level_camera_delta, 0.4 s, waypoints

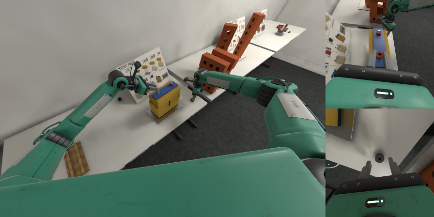R 247 646 591, 0 100 0, 27 0 96, 52. L -48 429 469, 70 57 42, 51 0 -86, 20. Base. Camera 691, 0 80 59, 100 0 0

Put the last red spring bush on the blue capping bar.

R500500500 L521511501500506500497 B500500500
